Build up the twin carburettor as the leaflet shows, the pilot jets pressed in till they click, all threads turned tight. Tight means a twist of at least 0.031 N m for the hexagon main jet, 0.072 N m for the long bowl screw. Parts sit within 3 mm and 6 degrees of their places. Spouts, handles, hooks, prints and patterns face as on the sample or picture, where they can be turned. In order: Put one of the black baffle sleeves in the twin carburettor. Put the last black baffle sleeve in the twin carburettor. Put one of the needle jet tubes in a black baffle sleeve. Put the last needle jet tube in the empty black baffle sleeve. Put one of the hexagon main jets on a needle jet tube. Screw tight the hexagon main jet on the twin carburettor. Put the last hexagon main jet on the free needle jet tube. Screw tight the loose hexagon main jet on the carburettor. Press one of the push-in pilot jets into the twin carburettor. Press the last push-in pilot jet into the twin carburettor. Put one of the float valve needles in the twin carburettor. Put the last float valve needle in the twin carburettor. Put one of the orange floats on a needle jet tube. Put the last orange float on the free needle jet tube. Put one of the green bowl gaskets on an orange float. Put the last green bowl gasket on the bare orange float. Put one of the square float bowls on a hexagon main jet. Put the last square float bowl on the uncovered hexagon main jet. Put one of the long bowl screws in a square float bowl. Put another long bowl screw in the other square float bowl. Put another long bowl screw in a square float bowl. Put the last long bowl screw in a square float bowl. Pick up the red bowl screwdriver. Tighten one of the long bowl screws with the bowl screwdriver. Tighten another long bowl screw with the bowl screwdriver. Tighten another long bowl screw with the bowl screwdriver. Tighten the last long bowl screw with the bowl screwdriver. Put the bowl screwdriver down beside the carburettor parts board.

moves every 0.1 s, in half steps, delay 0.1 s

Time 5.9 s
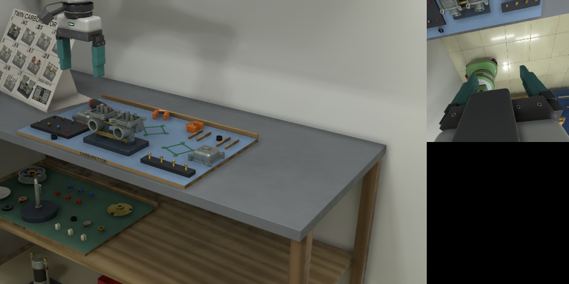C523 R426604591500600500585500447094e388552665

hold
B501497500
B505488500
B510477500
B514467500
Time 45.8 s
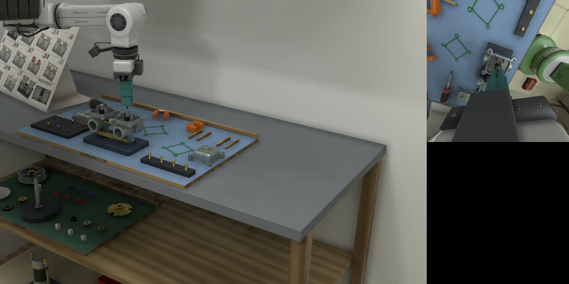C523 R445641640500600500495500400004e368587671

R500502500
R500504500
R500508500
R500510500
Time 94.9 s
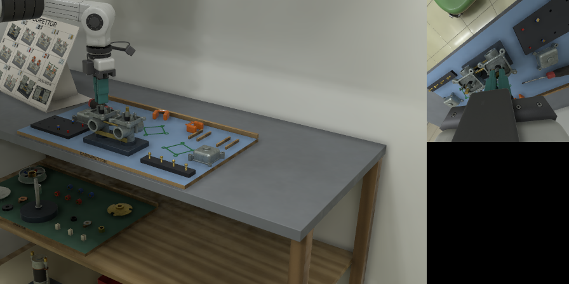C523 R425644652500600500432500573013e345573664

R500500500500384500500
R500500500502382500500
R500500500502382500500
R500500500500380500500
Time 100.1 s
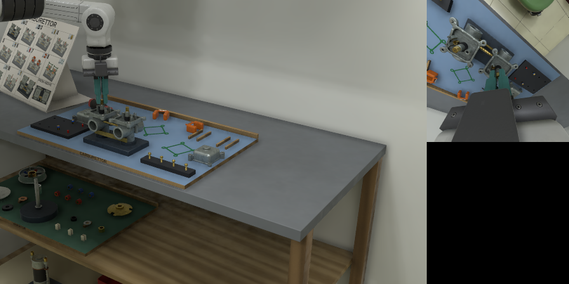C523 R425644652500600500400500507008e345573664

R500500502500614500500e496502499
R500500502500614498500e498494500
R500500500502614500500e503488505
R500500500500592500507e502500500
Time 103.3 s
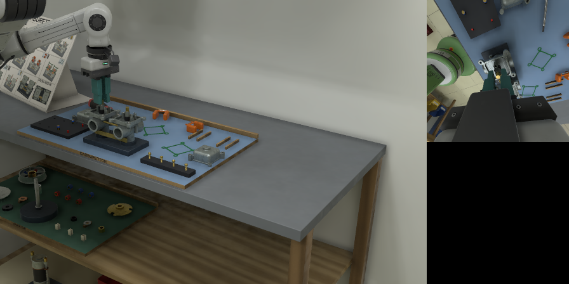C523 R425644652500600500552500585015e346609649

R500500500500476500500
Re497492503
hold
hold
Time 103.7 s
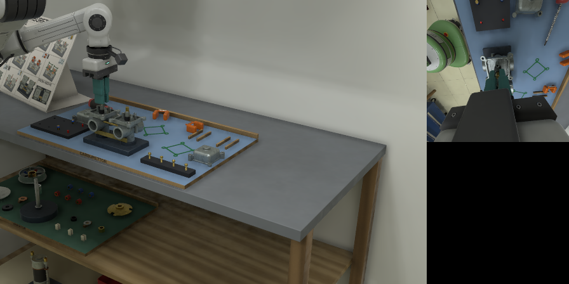C523 R425644652500600500548500588008e346607650

hold
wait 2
R500500500500548500500
R500500500500596500500
R500500500500618500500e487440532
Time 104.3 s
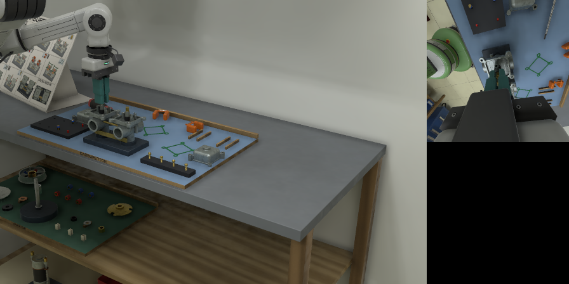C523 R425644652500600500574500568008e345603652

R500500500500620500500
R500500500500620500500
R500500500500620500500e497442526
R500500500500620500500
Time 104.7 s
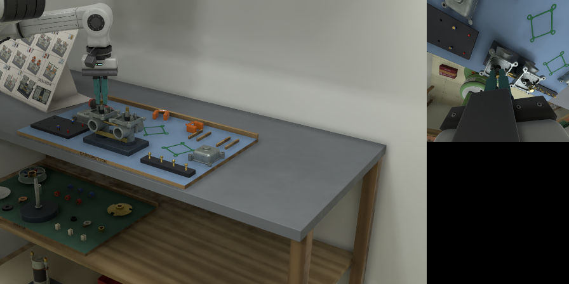C523 R425644652500600500597500476008e343590658

R500500500500620500500
R500500500500620500500
R500500500500620500500e504448519
R500500500500620500500
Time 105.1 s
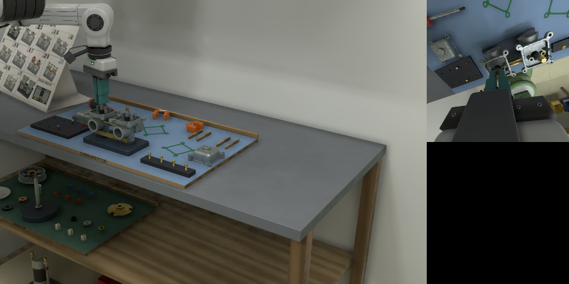C523 R425644652500600500544500410008e343580662

R500500500500620500500
R500500500500618500500
R500500500500616500500e501490504
R500500500500614500500
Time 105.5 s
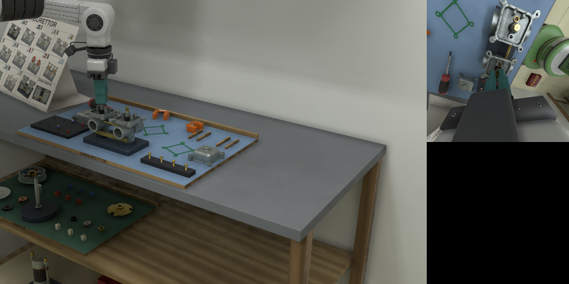C523 R425644652500600500471500404008e345573664

R500500500500614500500e498510498
R500500500500614500500
R500500500500614498500e498502498
R500500500500614500500e498502500
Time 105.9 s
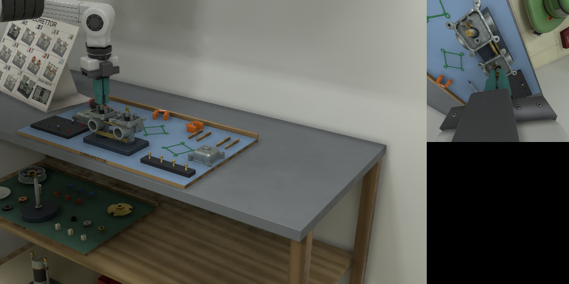C523 R425644652500600500406500466008e345573664

R500500500500614500500
R500500500500614500500e496502499
R500500500500614500500e498502500
R500500500500614500500e497510497
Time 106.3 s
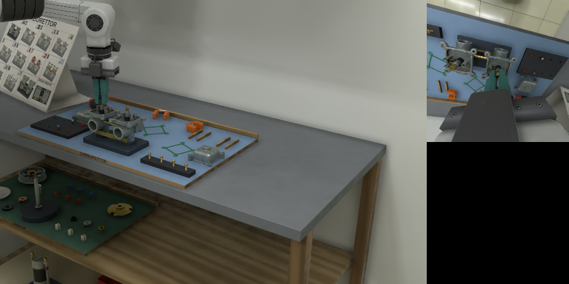C523 R425644652500600500407500537008e345573664

R500500500500614500500e500500500
R500500500500592500507
R500498500500546500500
R500498500500488500500
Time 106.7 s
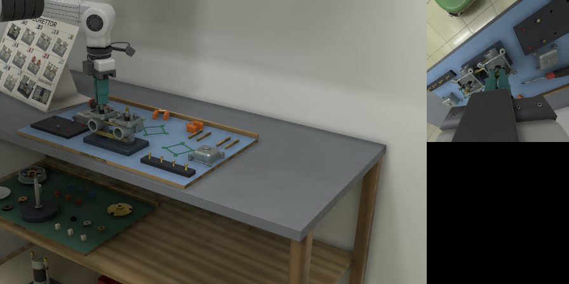C523 R425644652500600500445500583010e345572665

R500498500500432500500
R500500500500396500500
R500500500500382500500
R500500500500380500500
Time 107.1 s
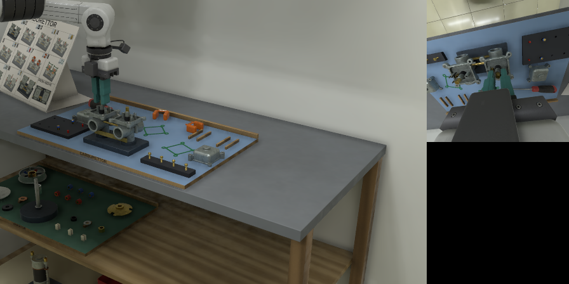C523 R425644653500600500406500535015e344579662

R500500498500382500500
R500500500500382500500
R500500500502382500500
R500498500500382500500
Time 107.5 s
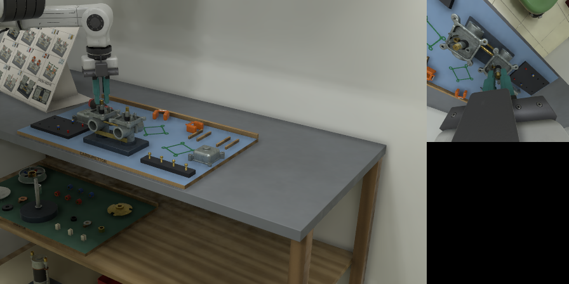C523 R425644653500600500412500452015e343589658

R500500498500382500500
R500500500500380502500
R500500500500380502500
R500500500500382500500
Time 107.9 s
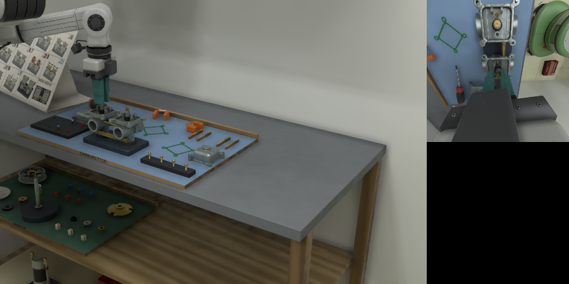C523 R425644652500600500480500402015e344601653

R500500498502382500500
R500500498500384500500e513540478
R500498500500388500500e506514493
R500498500500390500500e499496504
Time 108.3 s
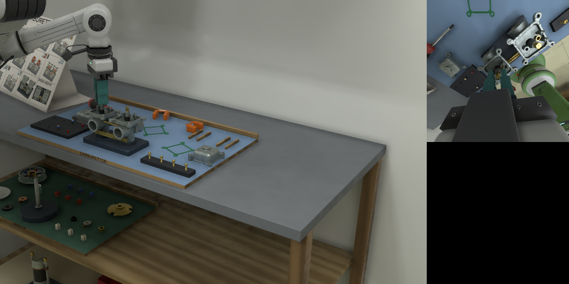C523 R425644652500600500568500426015e346609648

R500500500500392502500e499494506
R500500500500392500500e502504498
R500500500500392500500e500502498
R500500498500392500500e500502498
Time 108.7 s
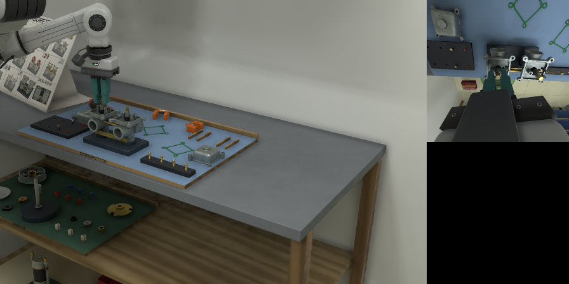C523 R425644652500600500599500486015e346609649

R500498500500392500500e502504498
R500498500500392500500e500500500
R500500500500392500500e497492503
R500500500500394500500e500500498
